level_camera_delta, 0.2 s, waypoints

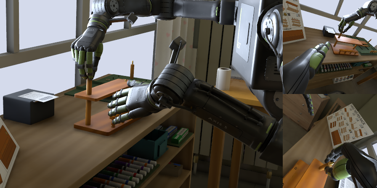R -133 299 1313, -1 100 -4, -39 -5 -92, 7, tips 14 35 124, 24 57 125, 6 59 126, -10 41 57, -21 41 52. L 50 311 1043, 35 57 74, 92 -7 -38, 30, tips 56 -104 74, 27 -144 97, 4 -154 102, -18 -145 97, -40 -123 85. Base. Camera 469, 2 26 97, 100 -6 0

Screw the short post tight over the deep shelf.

R501501500500537501493t502509497i498495498m500493497r500501499l500501499 L500501500500500500499t500500501i500500500r500500500l500500499 B500500500
